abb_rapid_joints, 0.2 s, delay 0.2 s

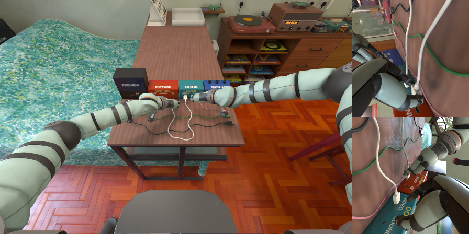R joints 89 50 -113 91 -30 -14 77, 595 -108 79, 74 0 -67, 0 100 0, 19, tips 13 17 104, 13 62 106, 6 36 62. L joints 57 32 -65 80 48 -30 -30, 596 13 35, 74 0 -68, 1 100 1, 9, tips 13 -24 105, 13 -53 105, 6 -38 53. Torso joints 283. Base. Head 0 49. Camera 115 0 572, 59 0 -81, 0 -100 0
T_ROB_R: MoveAbsJ [89.4,49.9,-112.9,91.4,-29.5,-13.7,76.6], vmax, fine, tool0;
T_ROB_R: g_MoveTo 19.2;
T_ROB_R: Set_thumb [12.8,17.2,104.4];
T_ROB_R: Set_index [12.5,61.7,105.8];
T_ROB_R: Set_middle [5.7,36.3,62.0];
T_ROB_L: MoveAbsJ [56.8,31.6,-64.6,79.9,48.3,-30.0,-29.7], vmax, fine, tool0;
T_ROB_L: g_MoveTo 9.0;
T_ROB_L: Set_thumb [12.9,-23.9,104.7];
T_ROB_L: Set_index [12.8,-53.0,105.3];
T_ROB_L: Set_middle [5.6,-38.1,53.1];
Set_torso [283.0];
Set_base [0.0,0.0,0.0];
Set_head [-0.1,48.9];

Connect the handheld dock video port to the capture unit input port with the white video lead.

T_ROB_R: MoveAbsJ [89.4,49.9,-113.0,91.5,-29.5,-13.8,76.6], vmax, fine, tool0;
T_ROB_R: g_MoveTo 19.5;
T_ROB_R: Set_thumb [13.0,16.7,104.4];
T_ROB_R: Set_index [12.4,61.7,105.8];
T_ROB_R: Set_middle [5.7,37.1,61.4];
T_ROB_L: MoveAbsJ [61.7,30.0,-68.9,71.8,55.2,-24.3,-35.5], vmax, fine, tool0;
T_ROB_L: g_MoveTo 0.0;
T_ROB_L: Set_thumb [13.4,-31.2,103.2];
T_ROB_L: Set_index [13.8,-45.4,103.3];
